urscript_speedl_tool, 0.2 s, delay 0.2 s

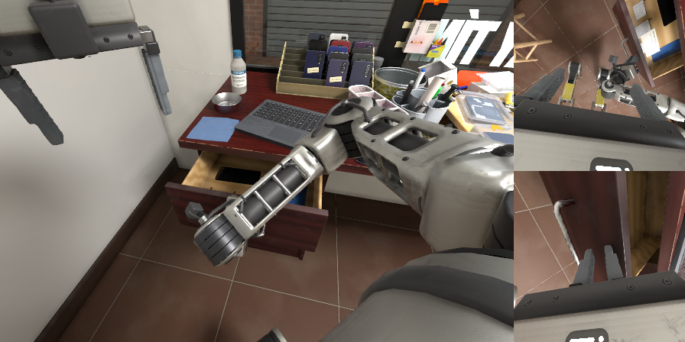R -24 461 320, 16 71 69, 15 -71 69, 19. L -172 139 239, 0 100 0, 85 0 53, 110. Camera 580, 0 69 72, 100 0 0

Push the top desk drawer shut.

speedl(in_tool([0.001, 0.134, 0.206, -0.65, -0.02, 0.01]), a=5) # right
rq_move(209) # right
speedl(in_tool([0.000, 0.000, 0.000, 0.00, 0.00, 0.00]), a=5) # left
rq_move(0) # left
